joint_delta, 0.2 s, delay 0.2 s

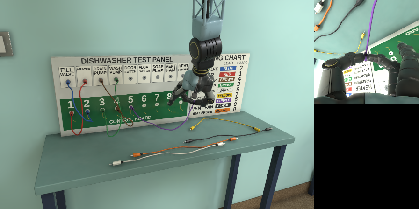R joints -24 50 -24 124 28 -12 -48, 669 -70 147, 36 -34 -87, 84 53 15, 5, tips 0 -17 158, 30 94 177, 0 11 161, -30 94 177. Torso joints 704. Camera 118 626 450, 70 -62 -34, -66 -75 3

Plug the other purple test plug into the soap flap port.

R654401644515271475419495t500518489m500474482
